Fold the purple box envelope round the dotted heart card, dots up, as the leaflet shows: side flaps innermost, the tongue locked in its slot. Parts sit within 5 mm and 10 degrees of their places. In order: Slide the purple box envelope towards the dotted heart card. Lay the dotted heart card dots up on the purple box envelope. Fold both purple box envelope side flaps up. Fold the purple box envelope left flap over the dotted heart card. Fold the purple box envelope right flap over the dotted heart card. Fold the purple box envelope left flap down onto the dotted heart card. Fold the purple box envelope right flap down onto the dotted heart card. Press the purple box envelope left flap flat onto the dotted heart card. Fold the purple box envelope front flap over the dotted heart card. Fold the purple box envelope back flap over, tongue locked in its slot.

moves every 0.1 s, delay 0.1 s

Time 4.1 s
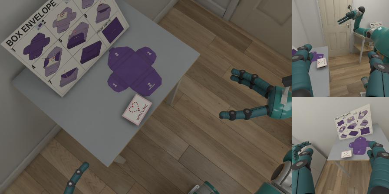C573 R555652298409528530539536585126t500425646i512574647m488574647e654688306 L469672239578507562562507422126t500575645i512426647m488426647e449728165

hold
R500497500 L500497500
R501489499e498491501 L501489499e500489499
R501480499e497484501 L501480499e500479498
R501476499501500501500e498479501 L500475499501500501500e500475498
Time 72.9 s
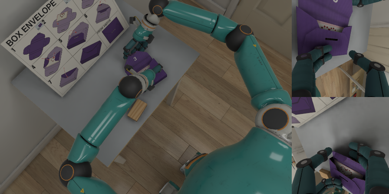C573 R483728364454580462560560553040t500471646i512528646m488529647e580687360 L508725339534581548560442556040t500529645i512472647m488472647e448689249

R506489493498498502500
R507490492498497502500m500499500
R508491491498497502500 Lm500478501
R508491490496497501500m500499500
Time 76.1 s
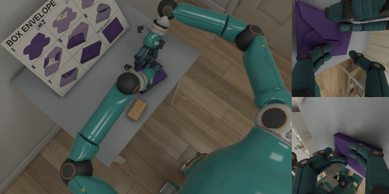C573 R494723350460571442555570547038t500471646i512526647m488528647e588689360 L508725339537582543557443559040t500529645i512472647m488471647e448689250

L498505502
Ri500508501m500506501 L498505502m500487502
L498505502
Lm500488502
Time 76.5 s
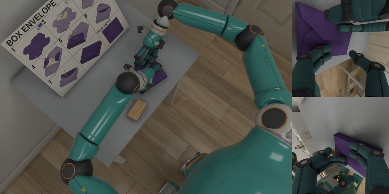C573 R494723350460571442555570547039t500471646i512526646m488528647e588689360 L508725339537582543557444560040t500529645i512472647m488471647e449688250

hold
Ri500508502
Ri500509502
Rm500505501 Lm500489502
R501504500502500501500
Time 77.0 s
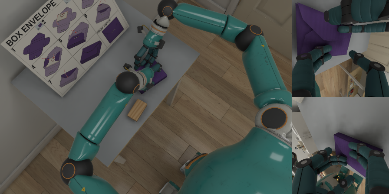C573 R494723350460570442554570547039t500471646i512527646m488529647e588689360 L508725340537582543557444560040t500529645i512472647m488471647e449688251

R502505499504500503500
R502505499505500503500 Lm500489502
R502506499504500502500i500509501m500504501
R501506500502500501500 Lm500490502
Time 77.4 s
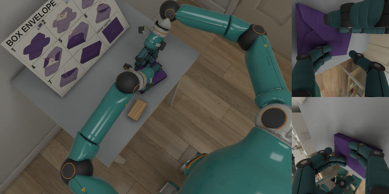C573 R494723350457572446552569551039t500471646i512527647m488528647e591689361 L508725339537583543557444559040t500529645i512472647m488471647e449688251

R501505500500500500500
R499503502495500497500
R498501504491500493500
R497499504489500492500i500509501
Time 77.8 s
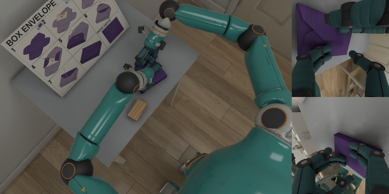C573 R494723350459571443553569548040t500471646i512528647m488529647e590689361 L508725339537583542557444560040t500529645i512472647m488472647e449688251

R497499504489500492500 L499504501m500490502
R499500503m500498499
R500500502i500506501m500496499
Ri500505501
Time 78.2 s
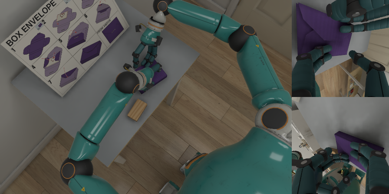C573 R493722351465567435559570540042t500471646i512531647m488531647e583689360 L508725339537583542557444560040t500529645i512472647m488472647e449688251

Ri500504501
Ri500503501 Lm500491502
Ri500502501 L499502500
Ri500501500 L499500500
L499497501
Ri500501500 L499496500m500492501
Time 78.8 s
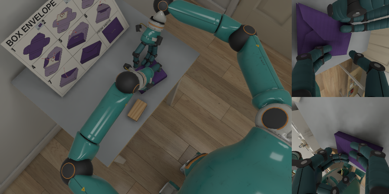C573 R494722351465568435560569540041t500471646i512531647m488528647e583689360 L508725340537583542557444560040t500529645i512472647m488471647e449688251

R500501499499500500500
Ri500500499 L500499500m500498500
Ri500499500 Lm500500499
R499500500 Lm500502499
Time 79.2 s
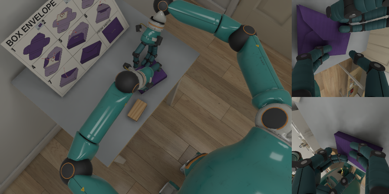C573 R494722351465567435560570540041t500471646i512530647m488528647e583689360 L507724340537583542557444560043t500529645i512472647m488465648e448688251

Lm500506499
R500499500i500499500 L500499500m500506499
R501492501i500498500 L500492499
R502483502 L498483498
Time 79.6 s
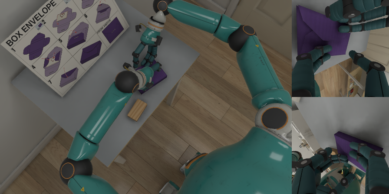C573 R493722351465567434560570540040t500471646i512529647m488528647e582689360 L507724340537583543557444559041t500529645i512472647m488470647e448688251

R508478506 L493478492
R516477511t500496500i500503500m500503500 L487477484t500504500i500495500m500496500
R521479515t500487500i500512500m500512500 L483479480t500513500i500487500m500488500
R522482517t500480500i500520500m500520500 L482482478t500520500i500479500m500480500
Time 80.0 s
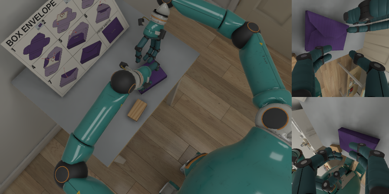C573 R497713354465567435560570540041t500471646i512528647m488529647e585685361 L504715336537582543557443559041t500530645i512472647m488471647e445683248

R523483518t500481500i500519500m500519500 L481484477t500518500i500481500m500482500
R524484518 L480485477
R524484518i500506499 L480485477t500505500
R523485517 L481485478
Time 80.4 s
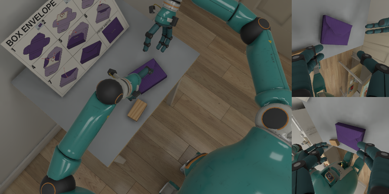C573 R508705362465567435560570540082t500450646i512549647m488549647e591680362 L495707326537582543557443559082t500550646i512451647m488451647e438680238

R519488514 L484488482
R513492510 L489492487
R506496505 L495496494
hold
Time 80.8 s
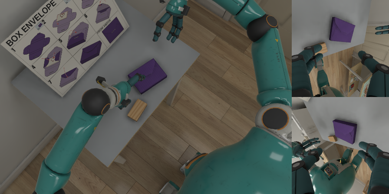C573 R516700368465567435560570540086t500448646i512551646m488551647e595677362 L489702318537582543557443559085t500552646i512449647m488450647e434678230

L500500500
R500500500
hold
hold
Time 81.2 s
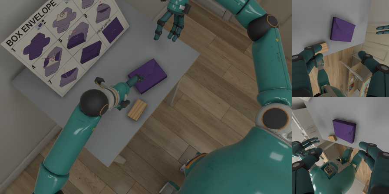C573 R516699368465567434560570540086t500448646i512551646m488551647e595677362 L488701317537582543557443560085t500552646i512449647m488450647e433677229

hold
hold
hold
hold
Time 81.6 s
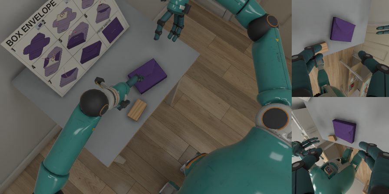C573 R516699368465567435560570540086t500448646i512551646m488551647e595677362 L488701317537582543557443560085t500552646i512449647m488450647e433677230

done
